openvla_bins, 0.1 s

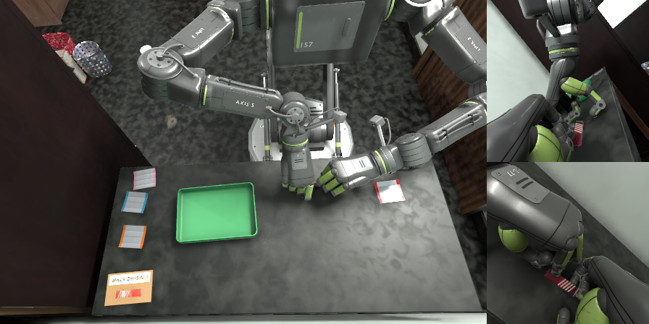R 154 53 780, 9 38 92, 11 92 -39, 23, tips 17 21 107, 16 74 108, 6 44 74, -10 40 66, -21 39 60. L 197 56 752, -50 52 69, 83 5 56, 0, tips 21 -44 80, 17 -47 124, 6 -43 74, -10 -40 67, -22 -39 60. Base. Camera 1512, -9 -44 -89

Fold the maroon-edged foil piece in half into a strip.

128 129 126 128 128 128 71 128 128 128 128 128 128 128 128 128 128 128 128 128 128 128 128 128 128 128 128 128 0 128 128 128 128 128 128 128 128 128 128 128 128 128 128 128 128 128 128
